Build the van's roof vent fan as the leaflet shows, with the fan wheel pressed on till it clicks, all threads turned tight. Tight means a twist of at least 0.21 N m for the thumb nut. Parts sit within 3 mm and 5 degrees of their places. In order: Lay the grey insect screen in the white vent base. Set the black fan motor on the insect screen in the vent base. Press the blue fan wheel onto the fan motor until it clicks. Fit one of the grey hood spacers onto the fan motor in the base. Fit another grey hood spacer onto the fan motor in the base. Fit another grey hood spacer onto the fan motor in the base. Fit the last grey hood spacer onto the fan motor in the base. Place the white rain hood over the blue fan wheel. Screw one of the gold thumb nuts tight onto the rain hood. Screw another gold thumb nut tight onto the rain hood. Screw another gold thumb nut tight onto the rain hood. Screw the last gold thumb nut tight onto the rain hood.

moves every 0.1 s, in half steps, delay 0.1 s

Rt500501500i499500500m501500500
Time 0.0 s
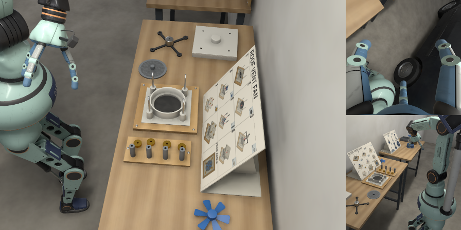C550 R419674422479576438410460482142t500418647i571541647m429541647e367608513

R508504506503494501500t500512500i490494500m510494500
R523510514506486505500
R541516523511474509500t500511499i491495499m509495499
R557520534514464512500t500507499i491495499m509495499
R566524542517456514500t500506500i490495500m510495500
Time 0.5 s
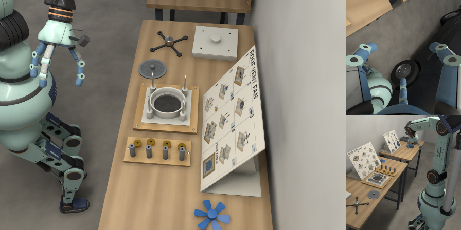C550 R426677426484578440416457467122t500431647i560534647m440534647e367608513

R569528547517452514500t500505500i490494500m510494500
R569528552516452512500t500506500i489494500m511494500
R566526557516452512500t500507500i490494500m510494500
R565526559514450512500t500508500i490494500m510494500
R564528562514450512500t500508500i490494500m510494500
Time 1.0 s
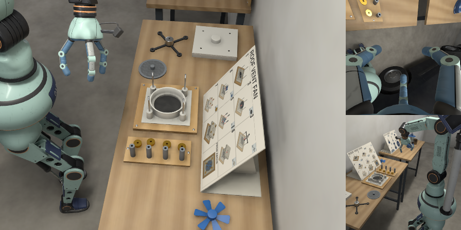C550 R445684441498585448446455429092t500441646i545526647m455526647e371608510

R562530564514450510500t500508500i490494500m510494500
R559528567514450510500t500509500i490494500m510494500
R556528570512450511500t500510500i490494500m510494500
R554530571511450509500t500512500i490494500m510494500
R551532576511448509500t500512500i489494500m511494500
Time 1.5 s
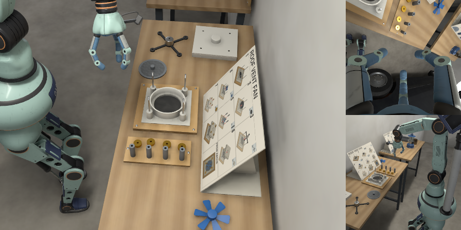C550 R461692460510591459490460409061t500455647i530517647m470518647e375608508

R547532577511448507500t500512500i491495500m506496500
R546532580510448505500t500512500i495497500m505497500
R544534585510448505500t500512500i497498500m503498500
R540536586508448506500t500504499i493496498m507496498
R538538589508448506500t500514494i479488489m521488489
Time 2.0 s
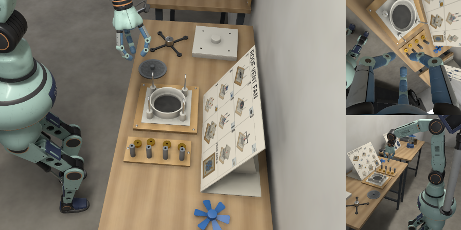C550 R474701482520594474538468413034t500473647i521512647m479512647e381609508

R535540590508448504500t500506498i493496497m507496497
R531544591507448502500t500515495i486492492m515491492
R525548593507448502500t500496504i512507506m488507506
R523552591507450502500
R517558587506452500500i513508506
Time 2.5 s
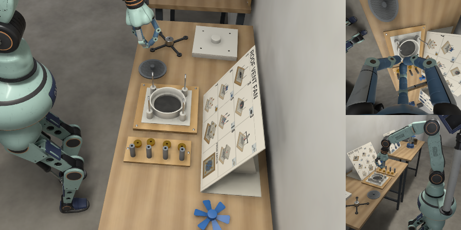C550 R482713508525596490576474440011t500483644i510506643m489506643e390612510

R512564584506456500500
R506572578504460499500t500499500
R501582571504462499500
R495588556504468499500
R489592539503478497500
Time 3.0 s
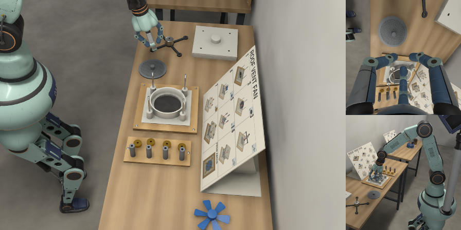C550 R485732529526596503593475472030t500477647i520512647m480512647e401617515

R486580523501486497500
R488560510
R492536502
hold
R498502501
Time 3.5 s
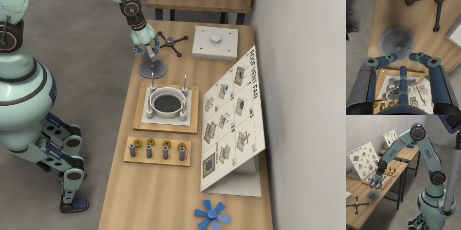C550 R482748534527596505595474480030t500477647i520512647m480512647e411622518

hold
hold
R500502500501500502500
R501512502500500506500
R503524503499500511500
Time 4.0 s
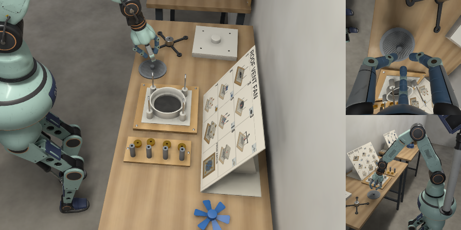C550 R482749534526596506595475480030t500477647i520512647m480512647e411623518

R504538507498498513500
R504548507497498516500
R501544504497500511500
R501534502
R500528500
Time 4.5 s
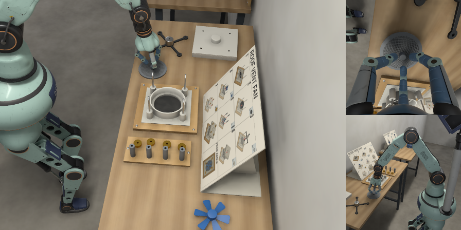C550 R483760535515599504597486481030t500477647i520512647m480512647e420630521

R500524500
R500514500
hold
hold
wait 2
Rt500505500i495497500m504498500
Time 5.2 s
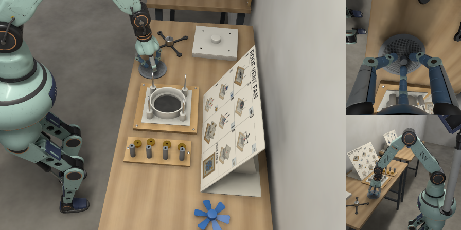C550 R482764535515599504597486481030t500477647i520512647m480512647e423632521

hold
Rt500505500m505497500
Rt500505500i495497500m505497500
Rt500505500i495497500m505497500
Rt500505500i495497500m505497500
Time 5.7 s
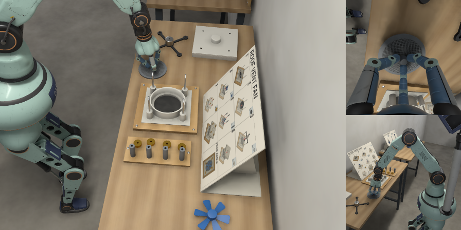C550 R482764535515599504597486481017t500484647i514508647m485509647e423632521

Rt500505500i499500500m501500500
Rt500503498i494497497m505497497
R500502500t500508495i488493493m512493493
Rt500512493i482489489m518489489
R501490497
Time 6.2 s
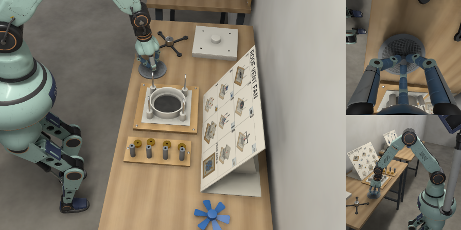C550 R482764535515599504597486481012t500487646i513507647m487507647e423632521

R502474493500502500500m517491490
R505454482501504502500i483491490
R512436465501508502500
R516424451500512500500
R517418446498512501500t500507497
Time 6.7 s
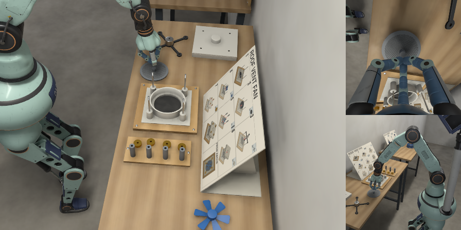C550 R484752529515599503596486476000t500492644i506503643m494503643e418628518

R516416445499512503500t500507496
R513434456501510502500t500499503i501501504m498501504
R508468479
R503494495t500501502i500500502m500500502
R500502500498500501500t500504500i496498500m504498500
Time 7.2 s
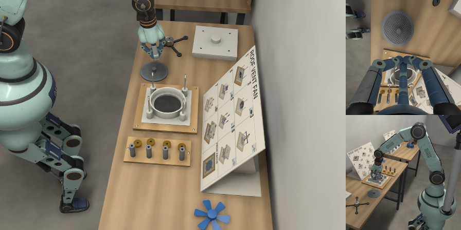C550 R487736519515599503594487469002t500491647i507504647m492505647e410622513

Rt500502499i497499499m502499499
Rt500506497i492496496m507496496
R499502503499500498500t500503498i495497497m504497497
R493510513500498494500t500498499i501500498m499501499
R487522525502494487500t500489500i509505499m491505500
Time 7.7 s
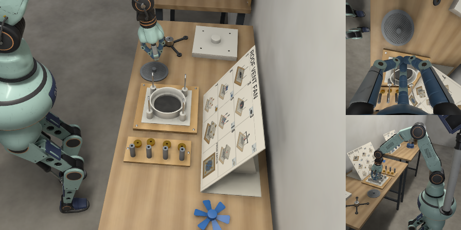C550 R487737520516599502594486469000t500492647i506503647m493504646e410622513

R479536540503490482500t500486500i513508500m488508500
R475544546501488483500i512507501m489507501
R479538540501490489500t500493500i508505501
R486526530501494496500
R493514513t500499500
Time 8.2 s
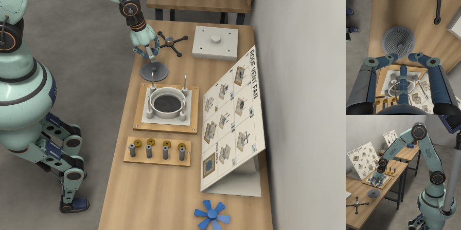C550 R482746530527596505594474477028t500477646i519511647m481511647e409621516

hold
R500500500
hold
hold
R504512501500498506500
R511528501499498511500
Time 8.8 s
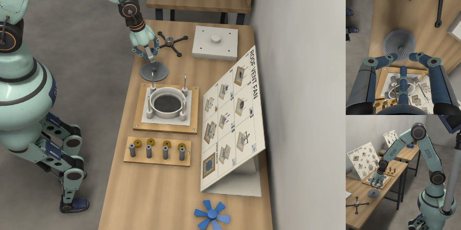C550 R482748531527596505594475478030t500477647i520512647m481511647e410622517

R516544503498500515500
R516550503497500516500
R509544503497500511500
R503536501
R498530501
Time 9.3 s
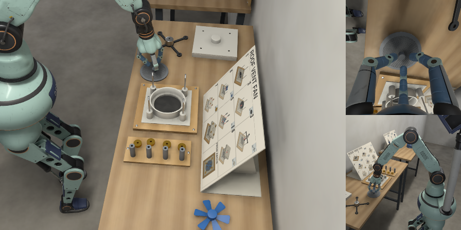C550 R485759532515599503597486478030t500477647i520512647m481512647e421630519

R497524499
R500516500
hold
R500500500
hold
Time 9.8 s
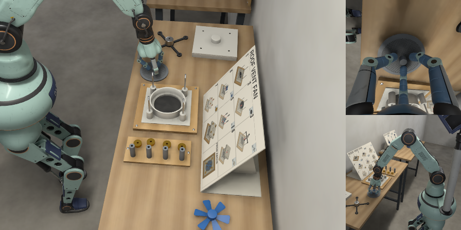C550 R485764532515599503597486478030t500477647i520512647m481512647e424633520

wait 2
Rt500505500i495497500m505497500
hold
Rt500505500i495497500
Rt500505500i495497500m505497500
Rt500505500i495497500m505497500
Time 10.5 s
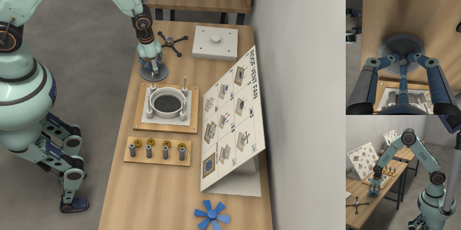C550 R485764531515599503597486478020t500481647i516509647m485509647e424633520

Rt500505500i495497500m505497500
Rt500501500i498499499m502499499
R500500500t500505497i492495495m508495495
Rt500510494i486492491m514492491
Rt500513493i483490489m517490489
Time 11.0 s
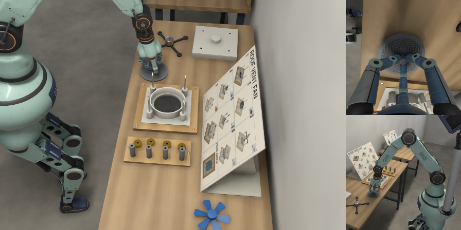C550 R485764531515599503597486478013t500485647i513507647m488507647e424633520

R501490497i483491490
R505474494
R514458485500504500500
R526444469501508502500
R537432457501510502500
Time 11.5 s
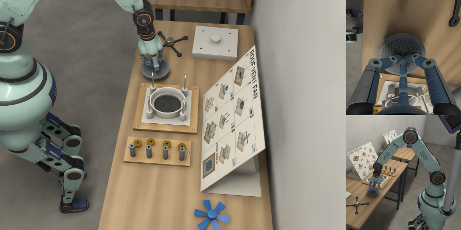C550 R487757529515599503596486476011t500486646i512506646m488507646e422631518

R541428451501512502500
R543426449498514501500
R543428449498514501500
R539430444499514503500
R531438433501514502500
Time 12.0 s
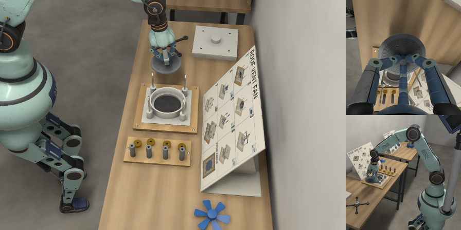C550 R498737515514599501593487465011t500486646i512506646m488507646e418627512

R520452423500516500500
R508468412498518501500
R496482407499518503500
R488494403499518503500
R487516418499516503500
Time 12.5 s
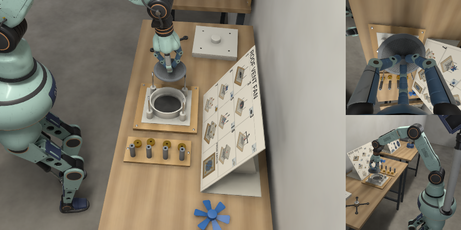C550 R501727492513599500586489451011t500486646i512506646m488507646e417626504

R489548447500512500500
R495570472500506500500
R499580490498502501500
R499576498
R498556501
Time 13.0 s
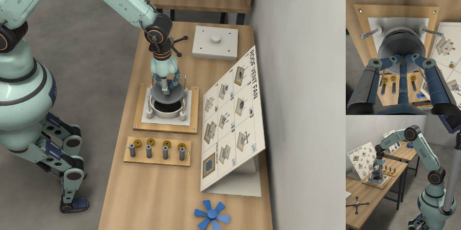C550 R499743481512599498582490444011t500486646i512506646m488507646e422630498

R498532501
R500512500
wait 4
Ri484492491
hold
hold
R501510502
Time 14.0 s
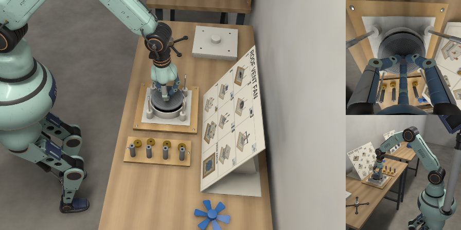C550 R499749481512599498582489444011t500486646i512506646m488507646e425634498

R503522501
R503524501498500501500
R500520500
R500518500
R500516500
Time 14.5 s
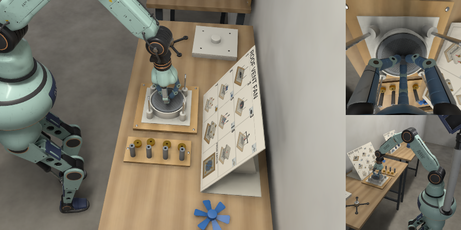C550 R499754482511599497582489445011t500486646i512506646m488507646e428636498

R500516500
R500514500
R500508500
hold
hold
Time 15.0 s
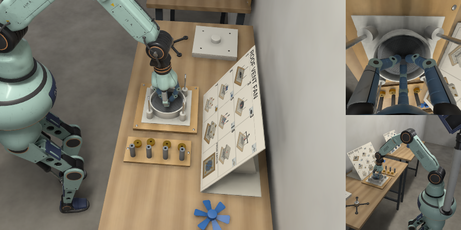C550 R499757482512599497582489444011t500486646i512506646m488507646e429638497

Rt500509495i488494493m512493493
Rt500503499i496498498m504497498
Rt500499500i501501500m499501500
Rt500497500i503502500m497502500
Rt500495500i504502500m496502500
Rt500482500i515509500m485509500
Rt500484500
Rt500489500
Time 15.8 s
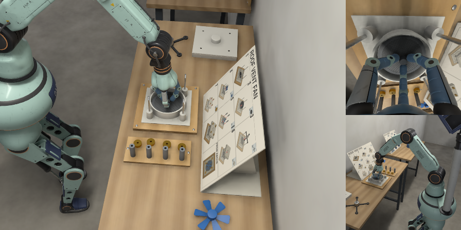C550 R499757482512599497582489444025t500478646i517510647m483510647e429638497

Rm495503500
hold
R500498500
R500482500
R500458500
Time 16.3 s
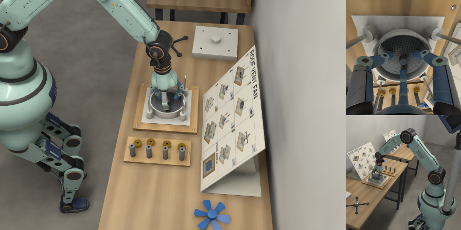C550 R499757482512599497582489444050t500467647i529516647m472517647e429638497

R500432500499500498500
R499414504501500496500
R499414530502498493500
R497428558501498489500
R497460583503498489500
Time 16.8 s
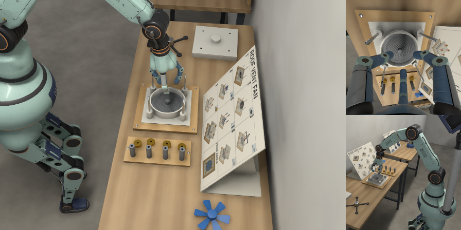C550 R499737486516599498582485445050t500467647i529516647m471517647e420629500

R496486600507498487500
R496498608507496487500
R496500606506496486500
R496502606506498486500
R496504606507498487500
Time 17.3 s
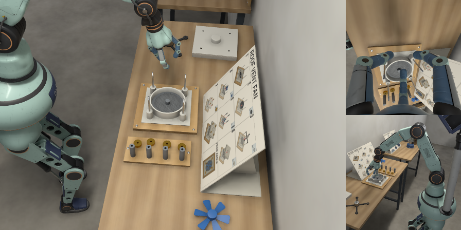C550 R498734514529596503581477446050t500467647i529516647m471517647e412622510

R498506606507496489500
R496512606506496492500
R495520604507496496500
R497524604508496499500
R497528604508496499500
